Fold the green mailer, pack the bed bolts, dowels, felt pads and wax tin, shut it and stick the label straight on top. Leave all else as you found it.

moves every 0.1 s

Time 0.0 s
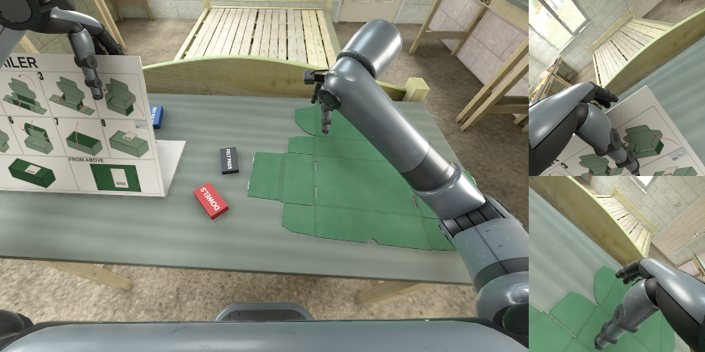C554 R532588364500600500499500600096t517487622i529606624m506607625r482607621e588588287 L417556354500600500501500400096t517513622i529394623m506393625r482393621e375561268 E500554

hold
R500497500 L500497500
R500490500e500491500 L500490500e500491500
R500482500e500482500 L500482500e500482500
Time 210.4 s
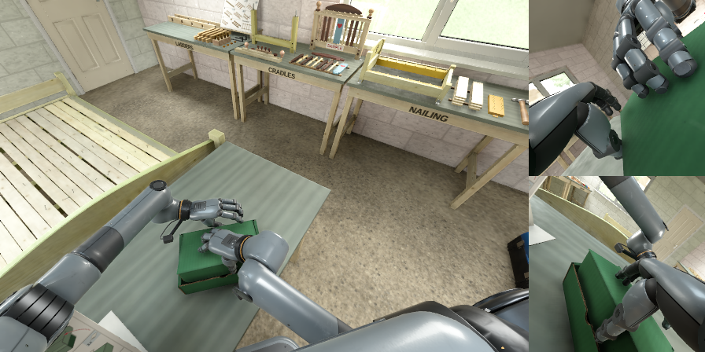C548 R463652307481598504418482554093t518494624i529604624m506602624r483598621e562622239 L467657341563578507423563493060t517492624i527416625m506415624r484415621e403599261 E485548

R501511497491505484500t499508501e486504518
R501510498493505485500t499509502e494503526
R502508499495504487500t499507501r500499500e498502528 Lt504496500
R502508499498503488500t499503501e496501523
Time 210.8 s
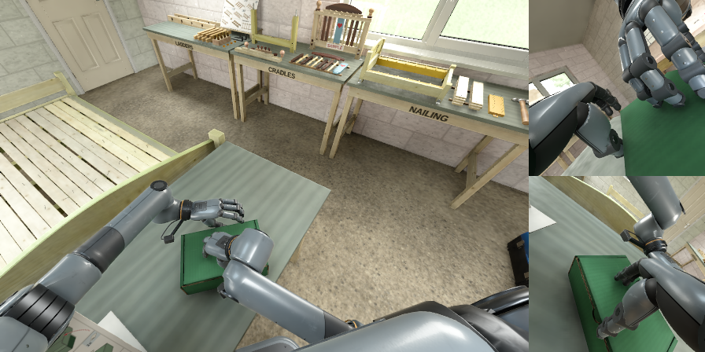C548 R464655305496600497420499560086t518499625i528599626m506602624r483598621e560623246 L467657340563578506423563493058t518490624i527416625m506415624r484415621e403599261 E485548

R501506500500502490500t499500499i500502499
Rt499492498i500502499m500501500r500504500 Lt502499500
Rm500501500 Lt501500500
R500503499i500504498 L499500500t500501500
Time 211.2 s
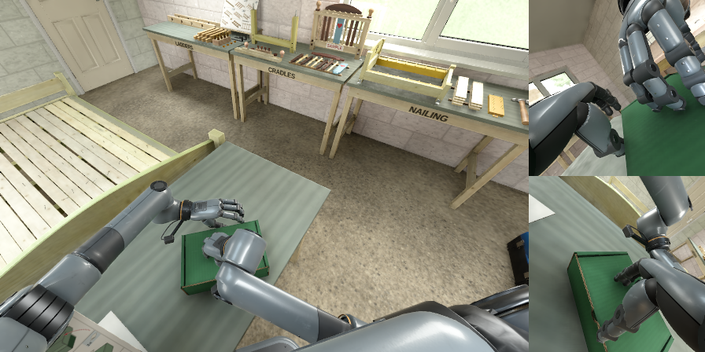C548 R465656306504600498421505562089t517494624i528597626m506601624r483601621e558623249 L467657340563578507423563493057t519488624i527416625m506415624r484415621e403599261 E485548

Rt500498500i500504499
Lt500502500
R500500500500500500500 L500500500
Ri500501499 Lt499503500
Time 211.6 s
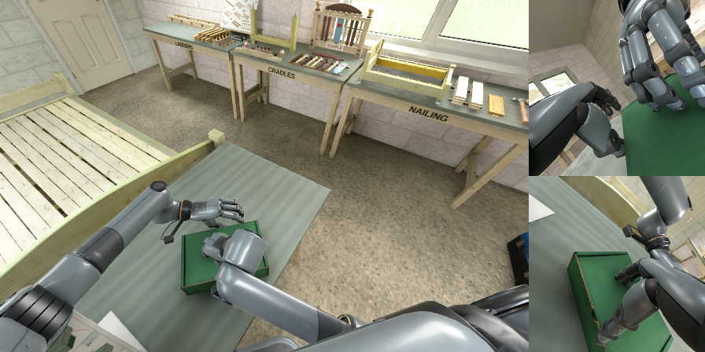C548 R465656305504600498421505562092t517492623i528601625m506601624r483601621e558623249 L467657340563578506423563492058t519489624i527416625m506415624r484415621e403599261 E485548

Lt499503499
hold
Ri500504499 Lt499501500
hold
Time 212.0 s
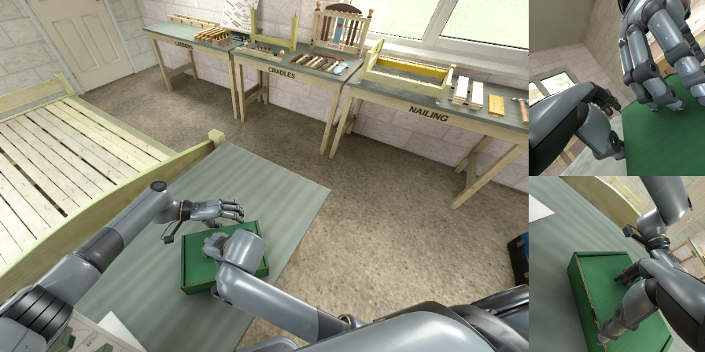C548 R465656305504600498421505562091t517492624i528599626m506601624r483601621e558623249 L467657340563578506423563492060t517492623i527416625m506415624r484415621e403599261 E485548

R499502499499500500500i500503499
R499503498498499500500
Rm500500501
hold
R500503499499500499500
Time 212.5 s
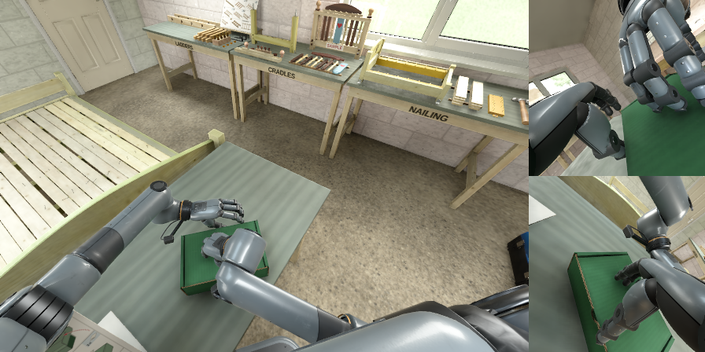C548 R464656305504600497421505561092t517493624i528600625m506601624r483601621e558623249 L467657340563578506423563492060t517492624i527416625m506415624r484415621e403599261 E485548

hold
R500502499t500504500i500497500m500496500r500496500 L500499501t500496500i500504500m500504501r500504500
R500499499t500509500i499492500m500491500r501491500 L499495501t500490500i500505500m500509501r500505500
R500493499t500511500i499490500m500488500r501488500 L499490502t500495500m500505500r500505500
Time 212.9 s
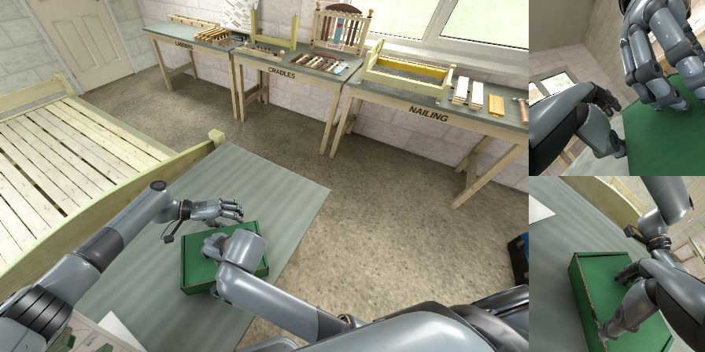C548 R464656305504600497421505561087t517495624i528598625m506600625r483599621e558623249 L467657340563578506423563492056t517490624i527418625m506417625r484417621e403599261 E485548

R500483499t500510500i499491499m500488500r501488500 L499483503t500496500i500505500m500505500r500505500
R501473500t500511500i499491500m500488500r501488500e498500509 L499476503t500497500i500505500m500503500r500505500
R503462502500499500500t500511500i499490500m500488500r501488500e499499516 L500470502m500503500
R509456507500497501500t500510500i499489500m500488500r501488500 L499464501t500497500
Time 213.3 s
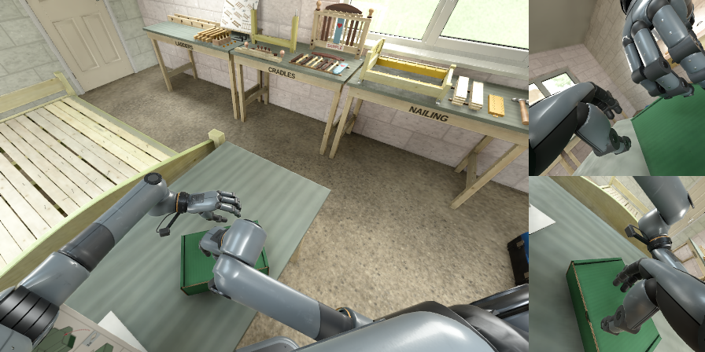C548 R465647305504600496421506561059t517509624i527585625m506584625r484583621e557623253 L467649341563578506423563492044t517484624i526424625m506424625r485424621e398596260 E485548

R519460517501493504500t500509500i499489500m500488500r501489500 L498456501500499499500t499500500e480485494
R529469526502490506500t500509500i500495500m500495500r500495500 L495450502501496499500t499499500e477483491
R535476531503488507500t500502500i499494500m500496500r500497500 L489448504501491498500e475484484
R536479533503488508500t500503500 L484451505501486497500t500499500e475485479
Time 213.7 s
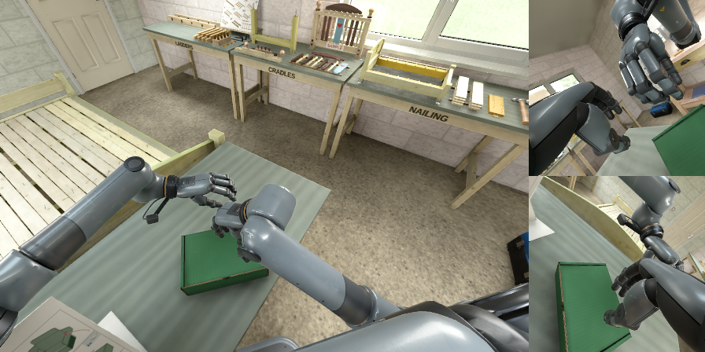C548 R476630315497600499413497550036t517521624i526573625m506572625r485572621e564621259 L464626343563577512424564488041t516482624i526425625m506425625r485424621e389589255 E485548

R536480533503488508500t500502499i500497499 L479453506501483496500e475484476
R536480533503487507500t500501500i500499500 L477454508501482495500e477482476
R536481533503487507500t500503500i500498500m500499500 L477455508502482495500e479481477
R537481533503488508500t500507499i500496499m500498499 L478455508502482496500e481478479
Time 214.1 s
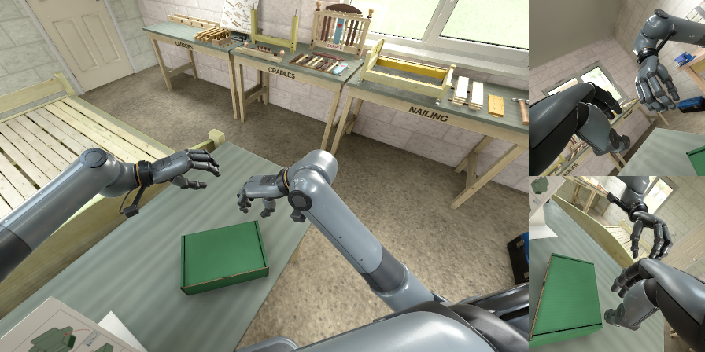C548 R489622328487599502407487534032t517522624i526570625m506570625r485571621e574617264 L456608346562573527432568472041t517482624i526425625m506425625r485424621e378581245 E485548

R537480532503488508500t500501500i500500499m500500499e518487517 L479455508501482496500e482475480
R537480533503488508500t500499500i500502500m500501500e516485521 L482460507501484496500e486474484
R536480533503487508500i500502501e510486523 L489477504501491498500
R531483529502489507500
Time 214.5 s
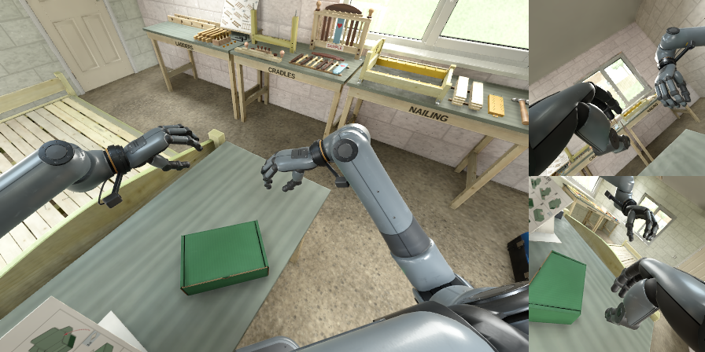C548 R506613345473596503405472513030t517524624i526570624m506570624r485571621e580611273 L447590349557570543445572458041t517482624i526425625m506425625r485424621e372571239 E485548

R517490517501494504500
hold
hold
R499500498
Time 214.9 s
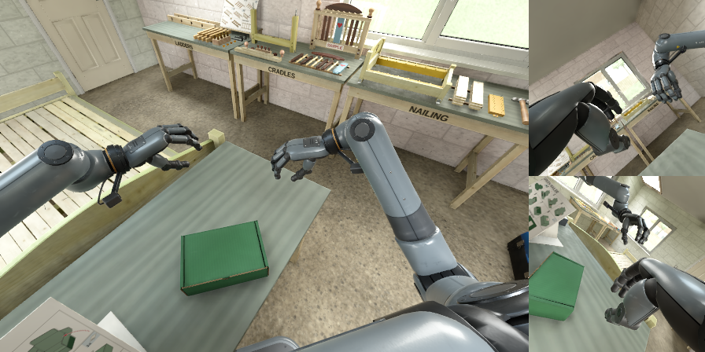C548 R511610349469595503405469508030t517524624i526570625m506570624r485571621e581610275 L447590349557570543445572458041t517482624i526425625m506425625r485424621e372571238 E485548

hold
hold
R501501500
hold
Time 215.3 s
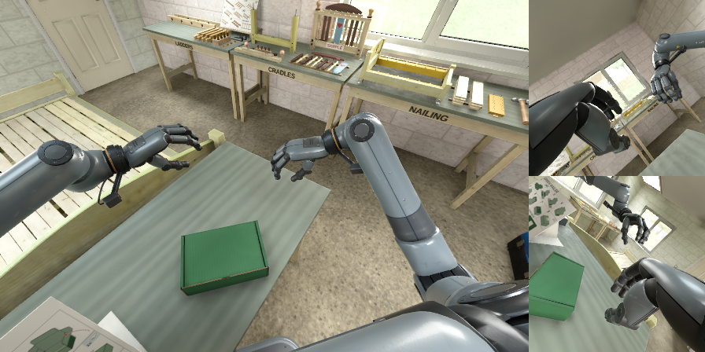C548 R511610348469595503405469508030t517524624i526570625m506570624r485571621e581610275 L447590349557570543445572458041t517482624i526425625m506425625r485424621e372571238 E485548

hold
hold
B495500503
B483500508
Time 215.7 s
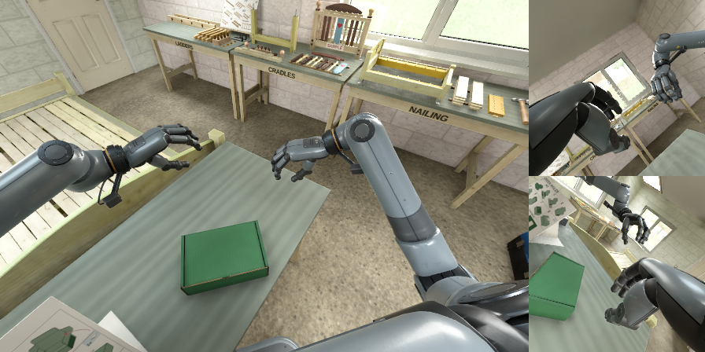C548 R511610348469595502405469508030t517524624i526570625m506570624r485571621e581610275 L448591349557570543445572458041t517482624i526425625m506425625r485424621e372571238 E485548

B468500517
L501497494501500500500 B455499524
R500495492 L501495491 B446498529
L500497494 B441498531
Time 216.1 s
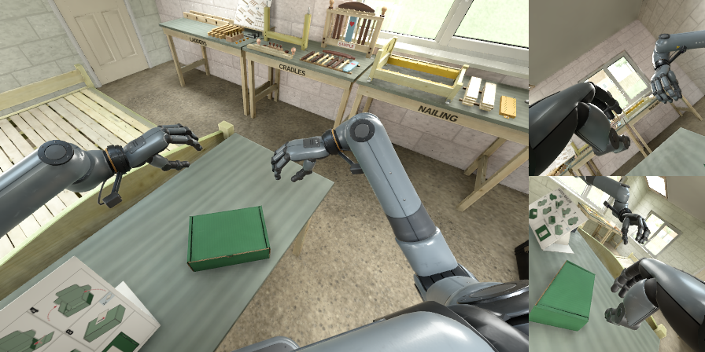C548 R511610348469595502405469508030t517524624i526570625m506570624r485571621e581610275 L448590349557569543445572458041t517482624i526425625m506425625r485424621e372572238 E485548

B442498528
B448499525
B457499520
R501502503 B469499515
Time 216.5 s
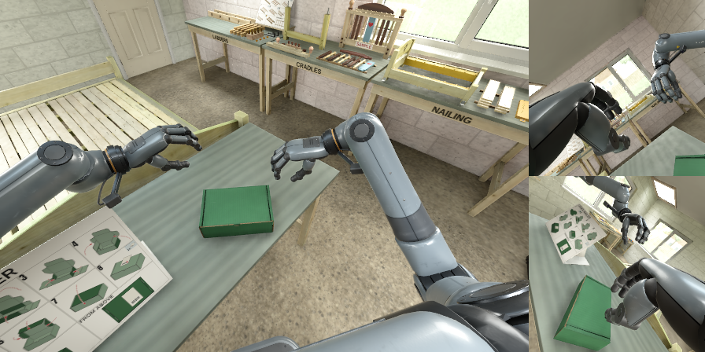C548 R510610349469595503405469508030t517524624i526570625m506570624r485571621e581610276 L447590350557569544445572458041t517482624i526425625m506425625r485424621e372572239 E485548

B483500508
hold
hold
hold
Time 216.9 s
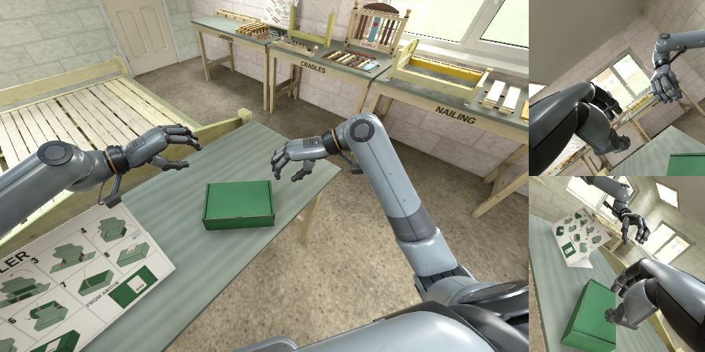C548 R511610348469595503405469508030t517524624i526570625m506570624r485571621e581610275 L447590349557569544445572458041t517482624i526425625m506425625r485424621e372572238 E485548

R501500500
L501498497
hold
hold
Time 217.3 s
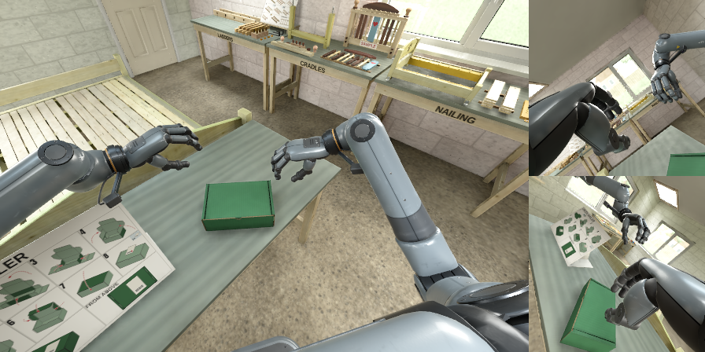C548 R511610349469595503405469508030t517524624i526570625m506570624r485571621e581610276 L448590350557569544445572458041t517482624i526425625m506425625r485424621e372572239 E485548

hold
hold
hold
R500501499 L500501499
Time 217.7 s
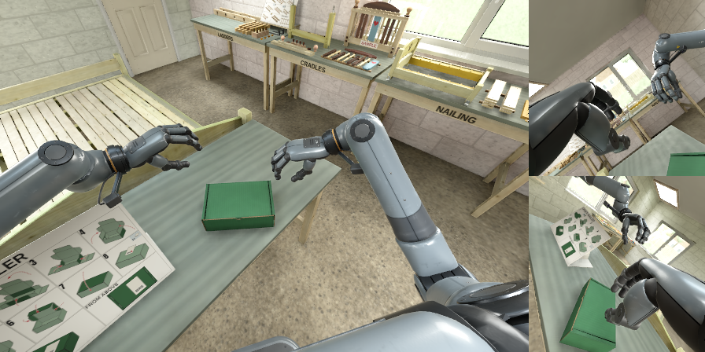C548 R511610348469595502405469508030t517524624i526570625m506570624r485571621e581610275 L448590349557569544445572458041t517482624i526425625m506425625r485424621e372572238 E485548

R500507499e500508500 L500507499e500508500
R500516500e500517500 L500516500e500516500
R500522501e500522500 L500523501e500522500
R500526501e500522498 L500526501e501525500
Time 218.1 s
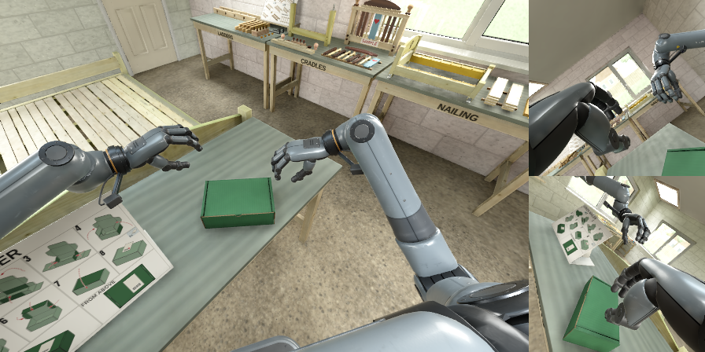C548 R511611348469595503405469508030t517524624i526570625m506570624r485571621e581610275 L448591349557569544445572458041t517482624i526425625m506425625r485424621e372572238 E485548

R500525500e500521498 L500525500e501524500
R500522499e500521499 L500521499e500521500
R500521499e500521500 L500520499e500521500
R500520500e500521500 L500519500e500520500
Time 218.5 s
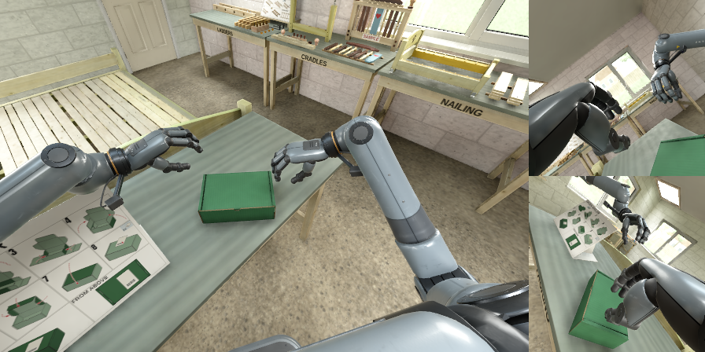C548 R511612348469595503405469508030t517524624i526570625m506570624r485571621e581610275 L447592349557569544445572458041t517482624i526425625m506425625r485424621e373573238 E485548

R500520500e500520500 L500520500e500520500
R500519500e500520500 L500520500e500519500
R500518500e500520501 L500519500e500519500
R500515500e500520502 L500515500e499517501
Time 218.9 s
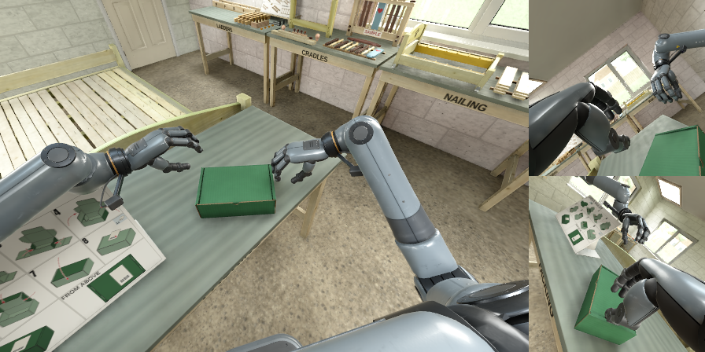C548 R511612348469595503405469508030t517524624i526570625m506570624r485571621e581610275 L447592349557569544445572458041t517482624i526425625m506425625r485424621e373573238 E485548

R500509500e500514502 L500509500e499511500
Re500506501
hold
hold
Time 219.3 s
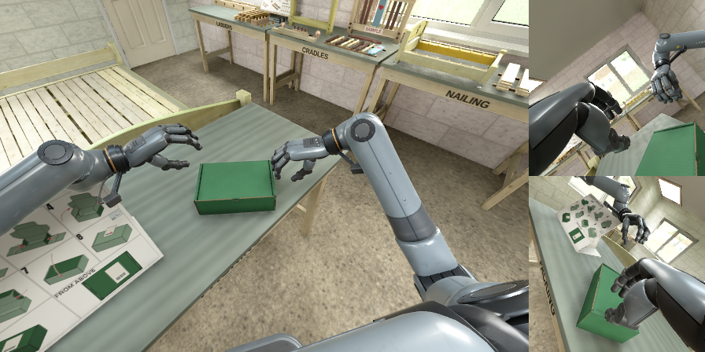C548 R511610348469595503405469508030t517524624i526570625m506570624r485571621e581610275 L447590349557569544445572458041t517482624i526425625m506425625r485424621e372572238 E485548

hold
hold
L487485490501496499500t500495500i500505500m500505500r500505500
L473470479502493499500t501493499i500505499m500502499
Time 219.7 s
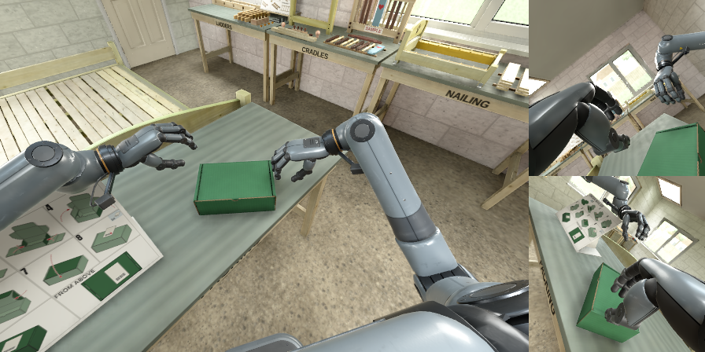C548 R511611348469595502405469508030t517524624i526570625m506570624r485571621e581610275 L444586346556569547447573457036t517479624i526427625m506427625r485427621e371570235 E485548

L468464473503491499500t500498500i500502500m500502500r500502500
L468465473503491499500t500497500i500502500m500501500r500502500e494482457
L465470474503491499500t501489498i500506499m500504499r500501500e499493454
L463476473502492498500t500499500i500501500m500501500e504503453
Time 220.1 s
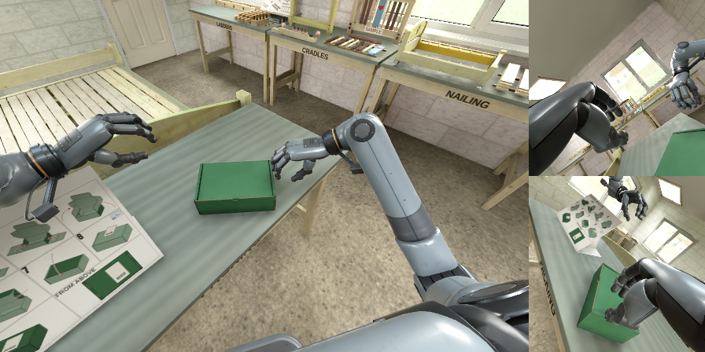C548 R511610348469595503405469508030t517524624i526570625m506570624r485571621e581610275 L429572336550566557454575453024t517471623i525432624m506430624r485430621e368562216 E485548

L459482471502491498500m500501500e509511452
L456486469503491499500m500500501e513515452
L455492469503491499500e516517455
L455496469502491498500e519519459
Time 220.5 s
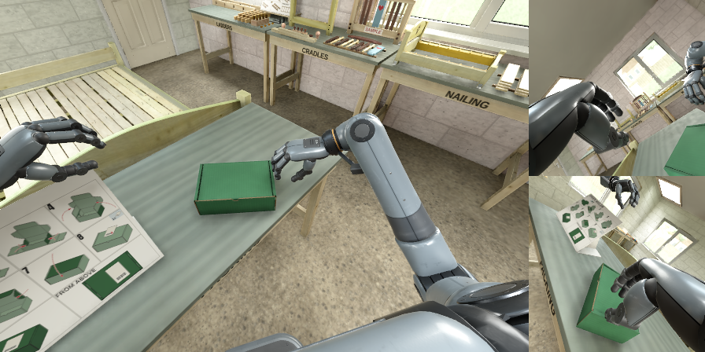C548 R511610349469595503405469508030t517524624i526570625m506570624r485571621e581610275 L413567324544563564460578451029t517476623i526430625m506430625r485430621e373568196 E485548

L455498470502492498500t500501500e521522463
L454499469502492499500e523522467
L454500469502492499500e523520472
L454500469502491499500e522517476
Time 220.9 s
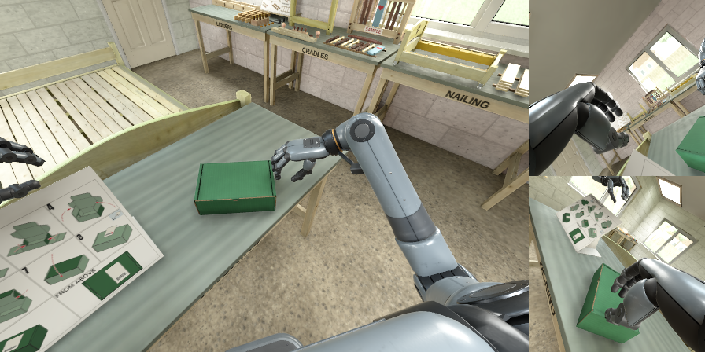C548 R511610348469595503405469508030t517524624i526570625m506570624r485571621e581610275 L392566310537559572469581450030t517476623i526430625m506430625r485430621e383576181 E485548

L454500469503491499500e521516480
L455501469502492499500e520515483
L455501469502492499500e517511487
L455501470502492499500e515510490
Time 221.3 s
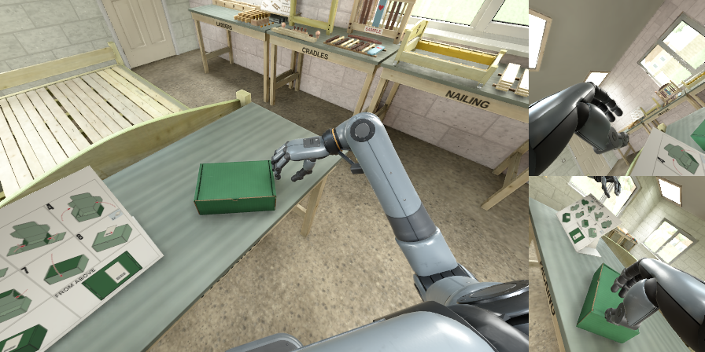C548 R511610348469595503405469508030t517524624i526570625m506570624r485571621e581610275 L372566297528556578476583449030t517476623i526430625m506430625r485430621e391582174 E485548

L455500469502491499500e513510493
L456500469502492498500e510508495
L456500470503492498500e507505497
L456500470503492499500e505504498
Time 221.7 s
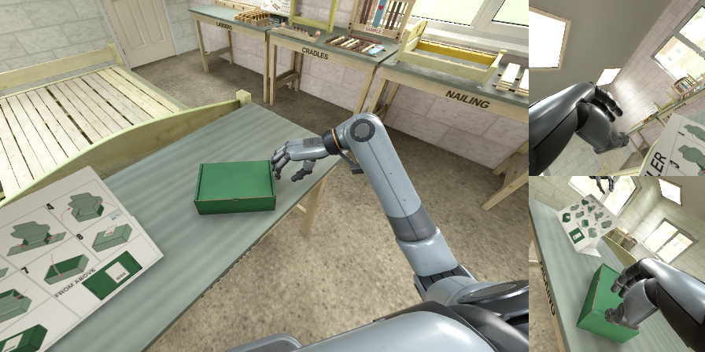C548 R511610348469595503405469508030t517524624i526570625m506570624r485571621e581610275 L353565284519552583485586451030t517476623i526430625m506430625r485430621e396585171 E485548

L456500470502492499500e503503500
L456500470502492499500e500502502
L456499470502491499500e498501502
L457500470502491499500e496500503
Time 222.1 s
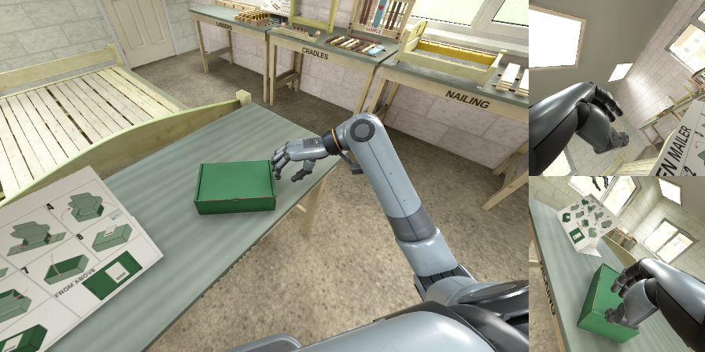C548 R511610348469595503405469508030t517524624i526570625m506570624r485571621e581610275 L334565271510549587492587452030t517476623i526430625m506430625r485430621e396586172 E485548

L457500470502492499500e494499505
L457502471502492499500e492498507
L458509473502492499500e492499509
L461519475502492499500e493501510
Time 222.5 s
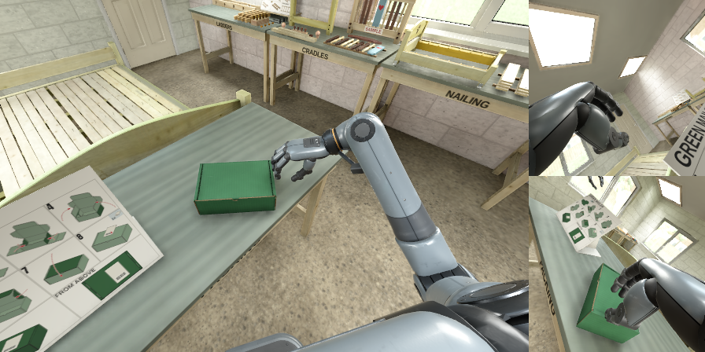C548 R511610348469595503405469508030t517524624i526570625m506570624r485571621e581610275 L317566260501546589498589454030t517476623i526430625m506430625r485430621e393586175 E485548

L469531480502493499500e496506511
L478542488501495499500e498511513
L488550496e502515514
L496553502500498500500e503516513
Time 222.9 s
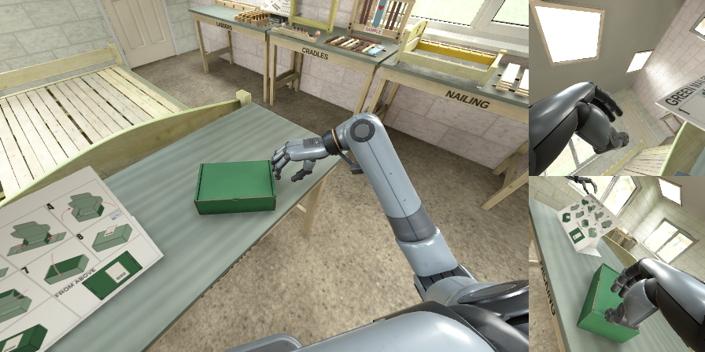C548 R511610348469595503405469508030t517524624i526570625m506570624r485571621e581610275 L306586254495544590503590456030t517476623i526430625m506430625r485430621e392590181 E485548

L501554505e504516513
L504553505e503515514
L504553505e501513517
L503553506e498510519
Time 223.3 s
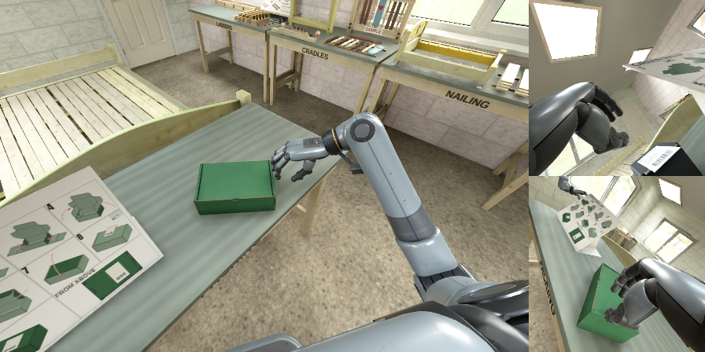C548 R511610348469595503405469508030t517524624i526570625m506570624r485571621e581610275 L307607256494543590503590457030t517476623i526430625m506430625r485430621e393597187 E485548

L503552506e494508521
L503552505499501500500e491504523
L502537504e491500520
L502522503e494499513
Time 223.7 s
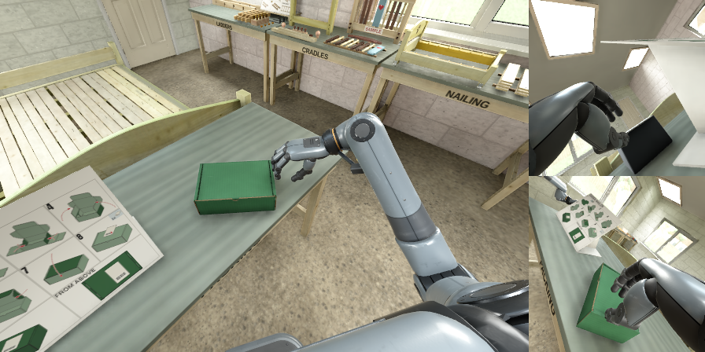C548 R511610348469595503405469508030t517524624i526570625m506570624r485571621e581610275 L308628259495543590503590457030t517476623i526430625m506430625r485430621e390599196 E485548

L501509501e497499505
Le499499501
hold
L500500500
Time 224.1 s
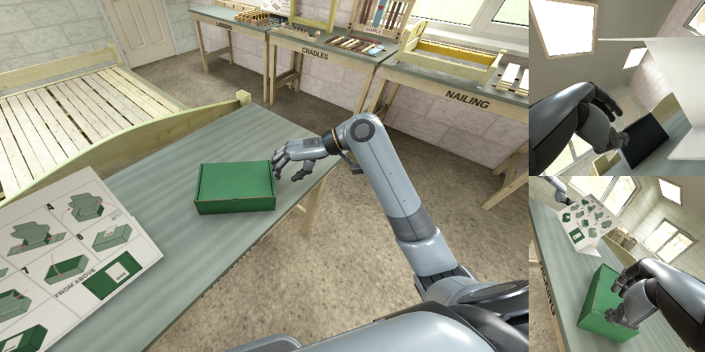C548 R511610348469595503405469508030t517524624i526570625m506570624r485571621e581610275 L308629259495544590502590456030t517476623i526430625m506430625r485430621e389598198 E485548

L500501502t500498500i500502500m500502500r500502500
L502502512t500496500
L504504523t500498500
L504504528t500497500i500502500m500502500
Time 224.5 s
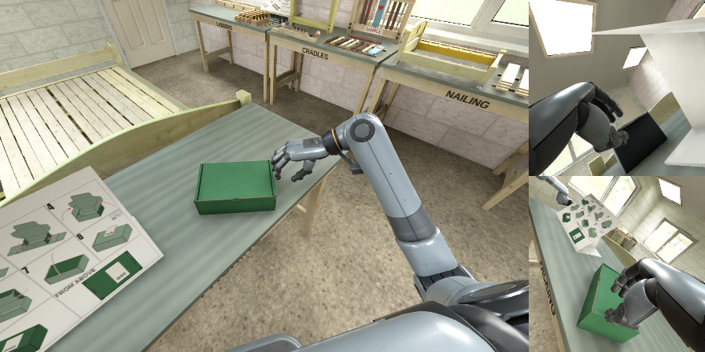C548 R511610348469595503405469508030t517524624i526570625m506570624r485571621e581610275 L309631266495544590503590456025t517474623i525432625m506432625r485431621e390600200 E485548

L502504528t500501500i500501500m500500499
L500502522i500499500m500499500
L499501513i500499500m500499500
L500501506
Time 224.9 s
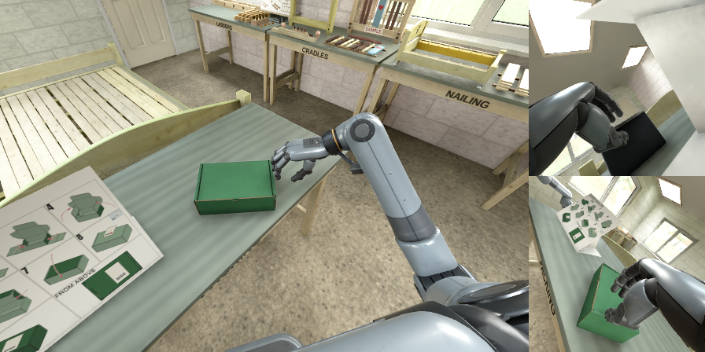C548 R511610348469595503405469508030t517524624i526570625m506570624r485571621e581610275 L309632274495544590503590456026t517474623i525432625m506432624r485432621e390601204 E485548

hold
hold
hold
Lt500495500i500505500m500505500r500505500
hold
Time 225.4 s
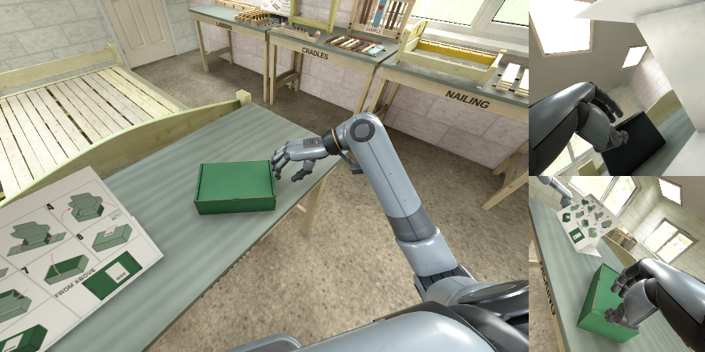C548 R511610348469595503405469508030t517524624i526570625m506570624r485571621e581610275 L310632274495544590503590456022t517472623i525434625m506434625r486434621e390601205 E485548

Li500505500m500505500r500505500
Lt500496500i500505500m500505500r500505500
Lt500496500i500505500m500505500r500505500
Lt500496500i500505500m500505500r500505500
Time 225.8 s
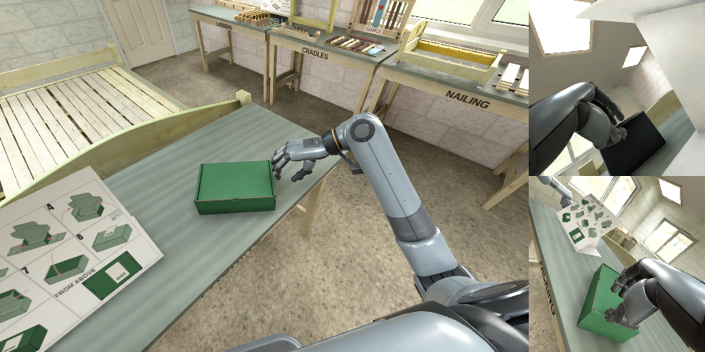C548 R511610348469595503405469508030t517524624i526570625m506570624r485571621e581610275 L310632274495544590503590456012t517468623i525440625m506440625r486440621e390601205 E485548

Lt500496500i500505500m500505500r500505500
Lt500496500i500505500m500505500r500505500
Lt500496500i499506500m500501500r500505500
Lt500496500i500500499r500504500
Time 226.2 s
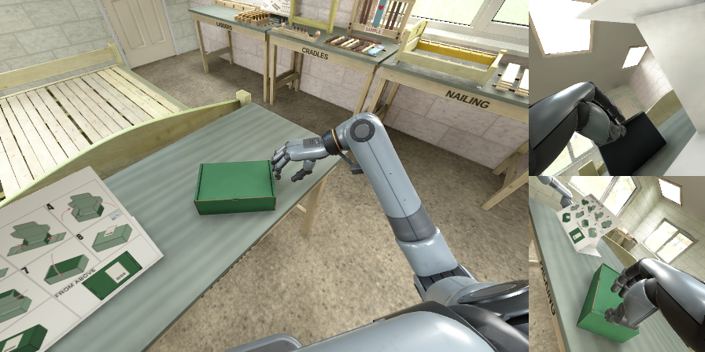C548 R511610348469595503405469508030t517524624i526570625m506570624r485571621e581610275 L310631274495544590502590456003t517463624i524445626m506444625r487446621e389601205 E485548

Lt500496500i500499499
Lt500496499i500506498m500503499
Lt502486494i499514496m500506497r500504498
Lt503476489i498519493m500509496r500505498
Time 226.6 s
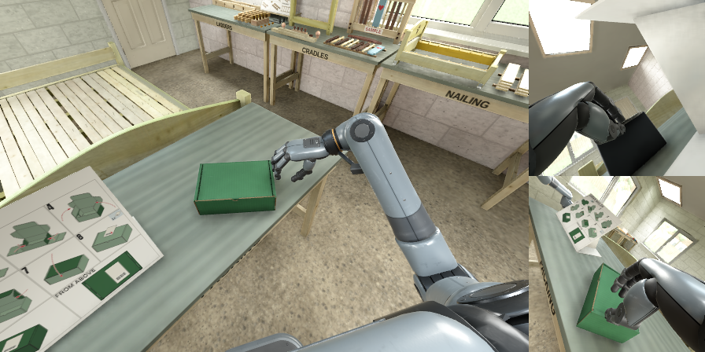C548 R511610348469595503405469508030t517524624i526570625m506570624r485571621e581610275 L309631274495544590502590456000t517460623i524446625m506445624r487447621e389601205 E485548

Lt504474487i498519491m500509495r500506498
Lm500508496
L500501499i498519491
L500497499
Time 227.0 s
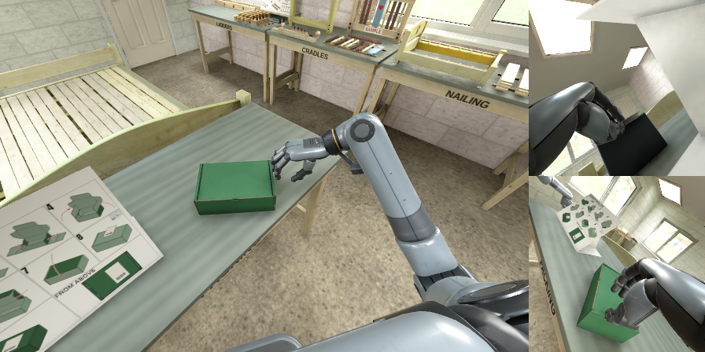C548 R511610348469595503405469508030t517524624i526570625m506570624r485571621e581610275 L309630274495543590502590457000t517459622i524446625m506446624r487449621e389601205 E485548

L500491499
L499482499
L499475498e505499484
L500468498e505498481
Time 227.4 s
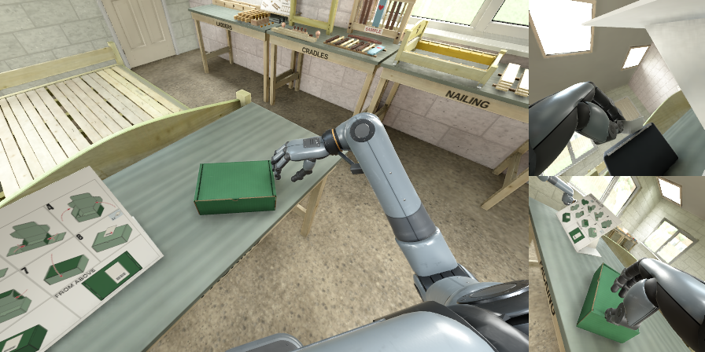C548 R511610348469595503405469508030t517524624i526570625m506570624r485571621e581610275 L309623274495544590503590456000t516456621i524448624m506447623r487453619e391602200 E485548

L501465500t504479490r500501500e505498482
L500462501e504496484
L500460500e502494485
L500457500e500492486
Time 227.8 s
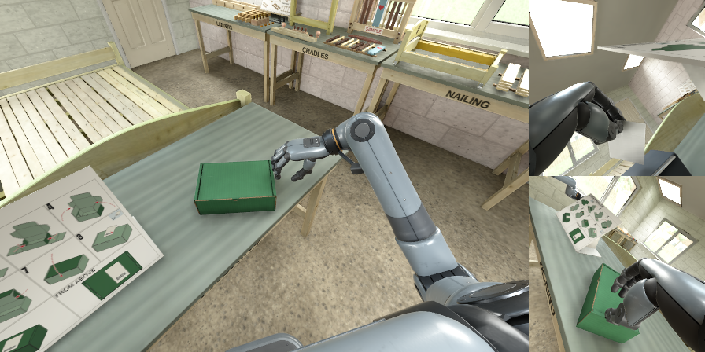C548 R511610348469595503405469508030t517524624i526570625m506570624r485571621e581610275 L310606274495545589503590456000t516456621i524448624m506447623r487453619e393600193 E485548

L500458500e499491487
L500472500e499494492
Le500498497
hold
